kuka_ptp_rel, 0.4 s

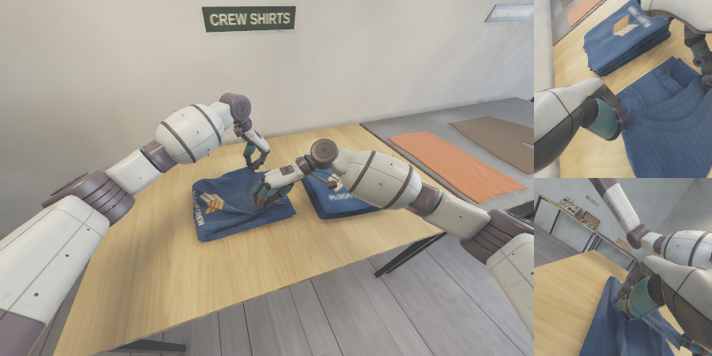R joints 76 47 -59 106 118 -59 -66, 592 -31 93, -8 44 -89, -18 88 45, 0, tips 22 53 151, 30 72 155, 6 67 153. L joints 95 22 -64 79 73 -86 -28, 792 9 90, -6 33 -94, -19 92 34, 0, tips 21 -55 150, 31 -66 154, 6 -67 153. Torso joints 431. Base. Head -5 45. Camera 219 -7 587, 70 -6 -71, -9 -100 0

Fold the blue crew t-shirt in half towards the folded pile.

R: PTP_REL {A1 -2.76, A2 1.02, A3 2.09, A4 -2.47, A5 3.23, A6 -1.72, A7 -5.18}
L: PTP_REL {A1 0.58, A2 -3.69, A3 -1.65, A4 -4.03, A5 -1.57, A6 -0.54, A7 -0.17}
